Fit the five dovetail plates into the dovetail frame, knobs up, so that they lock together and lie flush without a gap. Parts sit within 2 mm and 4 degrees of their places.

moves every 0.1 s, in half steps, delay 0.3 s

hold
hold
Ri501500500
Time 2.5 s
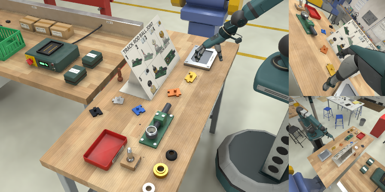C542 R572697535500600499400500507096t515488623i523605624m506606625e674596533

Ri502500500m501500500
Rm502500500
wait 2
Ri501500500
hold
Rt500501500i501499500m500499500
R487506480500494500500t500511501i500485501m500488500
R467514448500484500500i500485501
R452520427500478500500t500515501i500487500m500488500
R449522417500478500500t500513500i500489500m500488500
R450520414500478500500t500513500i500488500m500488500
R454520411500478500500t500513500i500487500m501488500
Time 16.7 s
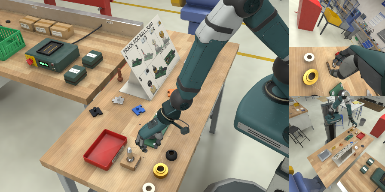C542 R496706405500600500402500480025t515527624i523567625m507566625e559573423

B504500548
B504500542
B503500536
R499500502 B502500529
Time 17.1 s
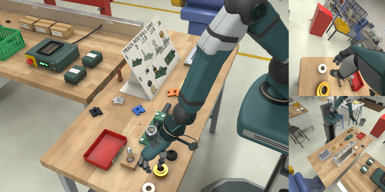C542 R499706384500600500407500464025t515527624i523567625m507566625e558573413

B502500521
B502500514
R499500504
hold
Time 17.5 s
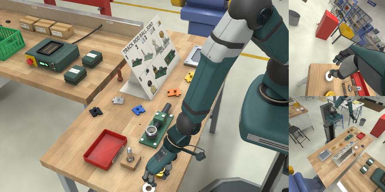C542 R502706373500600500411500455025t515527624i523567625m507566625e559573406

hold
hold
R459502516500508500500 B500500500
R416504531500514500500
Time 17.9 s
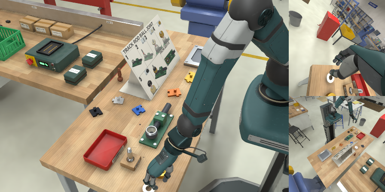C542 R503706371500600500411500454025t515527624i523567625m507566625e559573405

R399506544500518500500
R400504551500518500500
R406502557499518502500
R410504563499518502500
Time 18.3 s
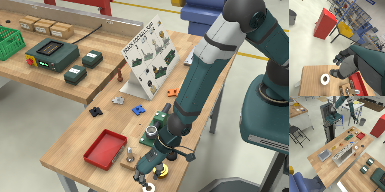C542 R492706375500600500408500460025t515527624i523567625m507566625e555575407

R412504568500518500500
R415504572500516500500
R420504578501516503500
R424504582501516503500
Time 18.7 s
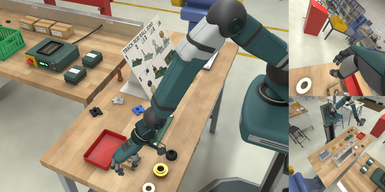C542 R472707387500600500404500472025t515527624i523567625m507566625e547581412

R427504585499518502500
R431504587499518502500
R438504591500516500500
R443504596500516500500
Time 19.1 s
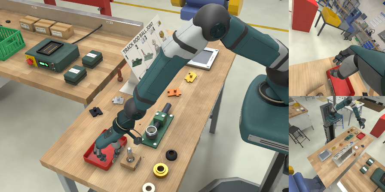C542 R455708403500600500401500484025t515527624i523567625m507566625e540587419

R446504597499516502500
R450502599501516503500
R456502601501516503500
R459504604500516500500
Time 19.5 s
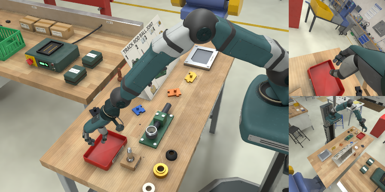C542 R442709422501600500400501497025t515527624i523567625m507566625e535594427

R464504606500516500500
R469504606499516502500
R474504608501516503500
R481504608500516500500
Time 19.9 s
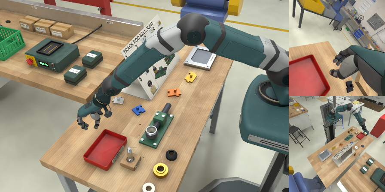C542 R433710443501600500400501509025t515527624i523567625m507566625e531601437

R484504610500516500500
R489508610501516503500
R492520607501514503500
R497532600500514500500
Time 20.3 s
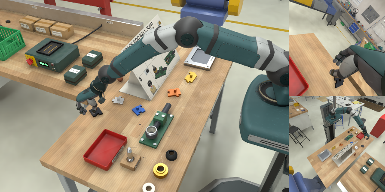C542 R428711465501600500402501521025t515527624i523567625m507566625e529609446

R499544573500510500500
R502548544502506501500
R501538520
R501524509
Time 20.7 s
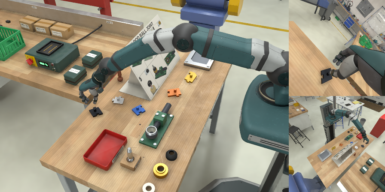C542 R427716486501600500405501531025t515527624i523567625m507566625e529619456

hold
R501504503
R500500500
hold
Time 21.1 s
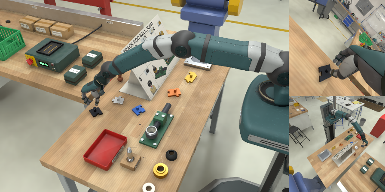C542 R427723490500600500405500533025t515527624i523567625m507566625e528628459

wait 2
R502512501
R503524499
R503530499
R501528498
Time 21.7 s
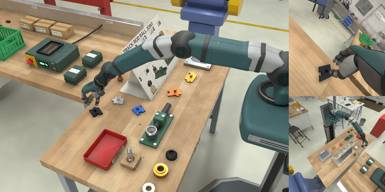C542 R427723490500600500405500533025t515527624i523567625m507566625e528628459

R500526500
R500524500t500505500i500495500m500496500
R500520500
R500516500i500495500m500495500
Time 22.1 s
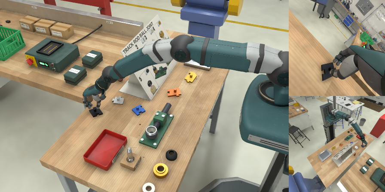C542 R427729490500600500405500533025t515527624i523567625m507566625e528632459

Rt500504500i500494500m500495500
Rt500504500i500495500m500495500
R500500500t500499500i500494500m500495500
Ri500494500m500495500
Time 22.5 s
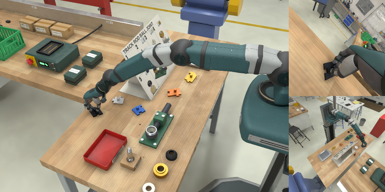C542 R427733490500600500405500533016t515531624i523562626m507562625e528636459

Ri500494500m500495500
Rt500501500m500499500
Rt501505499i500498499m500499499
Rt501509498i499498498m500499498
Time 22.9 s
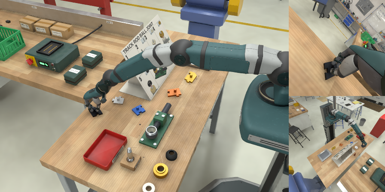C542 R427733490500600500405500533010t515531624i524555626m507557625e528637459

Rt501508498m500498498
Ri499497499m499496499
hold
Rt500507499i499496499
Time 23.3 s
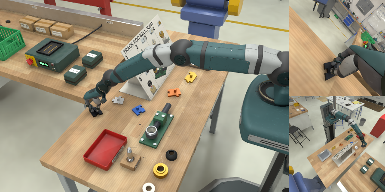C542 R427733490500600500405500533007t515533624i524554625m507556625e528637459

hold
Rm500496498
R500496500t501508498
R500492500
R500480500
R500466500t500509497i499496498
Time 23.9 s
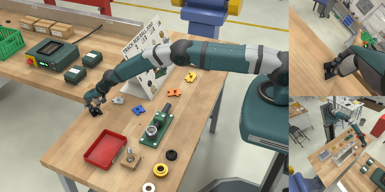C542 R427733490500600500405500533006t515533625i523553625m506555625e528637459

R500444500m500495498
R502426501
R502416501
R500424500
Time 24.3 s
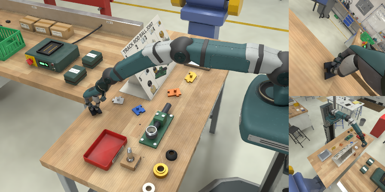C542 R427730490500600500405500533006t515534625i523553625m506555625e528633459

R500452500
R500482500
hold
hold
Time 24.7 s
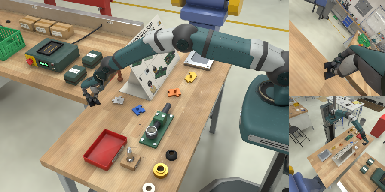C542 R427714490499600500405499533006t515534624i523553625m506556625e529620458

R502456494500500500500
R507420481500498500500
R521426448500494500500
R536466415500488500500
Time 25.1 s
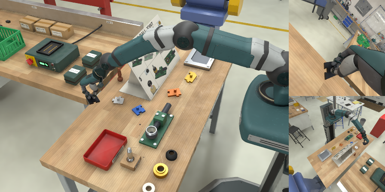C542 R427712490500600500405500533006t515534624i523553625m506556626e530619458

R543488399500486500500
R546496396501486498500
R548498394499484497500
R550498395501484498500
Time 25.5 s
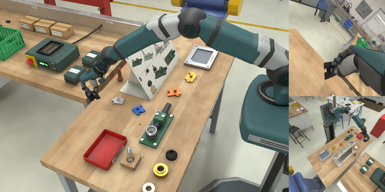C542 R431700480499600500404499528006t515534624i523553625m506556626e533604453

R550498395500484500500
R551498398500484500500
R553498399501484498500
R556498397501482498500t499509497i500497499m500494497
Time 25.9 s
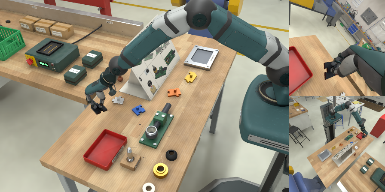C542 R441700458500600501402499517006t515534624i523553625m506556626e538592444

R556498397501482498500
R557498400500482500500
R557498400500480500500
R559500401501480498500
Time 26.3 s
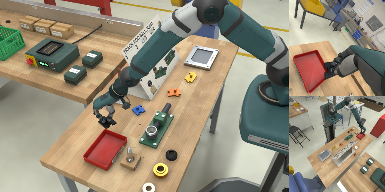C542 R452699437499600501400499505006t515534624i523553625m506556626e542583435

R560500399501480498500
R561498400500478500500
R561498400500478500500
R559498401500478500500
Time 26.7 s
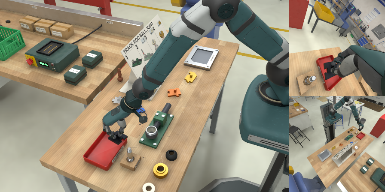C542 R464699417499600502400499491006t515534624i524553625m507556626e547578426

R560500399500476500500
R556500404501478498500
R536498437501486498500
R514498475
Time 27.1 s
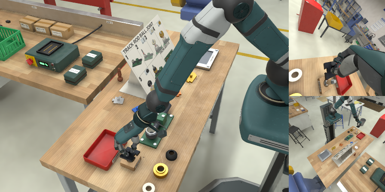C542 R477699397498600502403499475006t515534624i524553625m507556626e553574418

hold
R501498498498500499500
hold
R501498498
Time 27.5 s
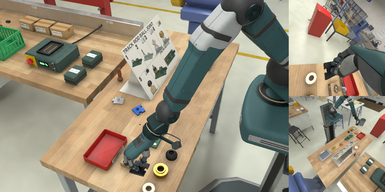C542 R484699384499600502407499464006t515534624i524553625m507556626e556573413

hold
R501498498
R501498498
hold
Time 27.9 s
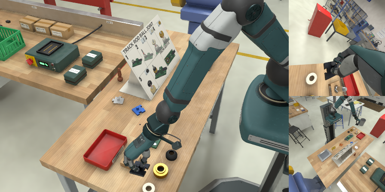C542 R484699384499600502407499464006t515534624i524553625m507556626e556573412

hold
R499470502
R500444500
R502454501
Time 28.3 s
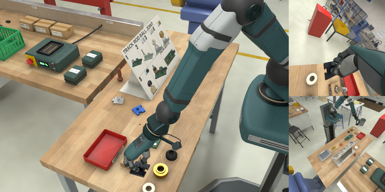C542 R484699383499600502407500464006t515534624i524553625m507556626e556573412

hold
R497498501500500500500
hold
Rt501510497m499493496
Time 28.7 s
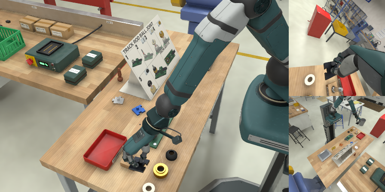C542 R485692383499600502407499464006t515534624i524553625m507556626e560569414

R502498501
hold
R502500501
hold
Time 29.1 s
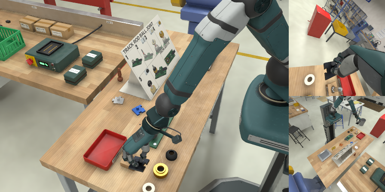C542 R484692384499600502407499464006t515534624i524553625m507556625e560569414

hold
hold
R499498502
B500500496
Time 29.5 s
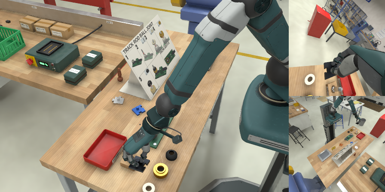C542 R485692384499600502407499464005t515534624i524553625m506555625e560569414

B500500487
B500500477
B499500468
B499500460
R501498503 B499500451
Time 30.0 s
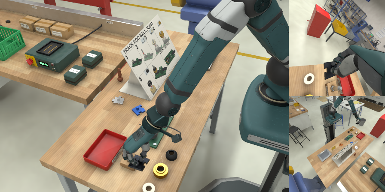C542 R484692386499600502406499466005t515534624i524553625m506555625e560569415

B499500444
B499500437
B499500432
Rt499510497m500494497 B499500427
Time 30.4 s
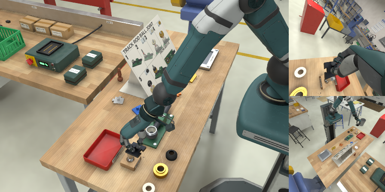C542 R481692401499600502403499476005t515534624i524553625m506555625e560569422

B498500422
R501498503 B498500419
B498500417
R501498503500500500500 B499500416
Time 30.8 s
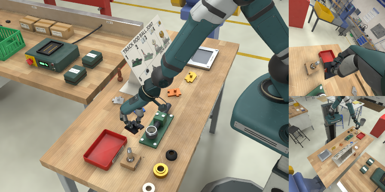C542 R479692430499600502400499496005t515534624i524553625m506555625e561569434

B499500416
B498500418
B498500420
B499500423
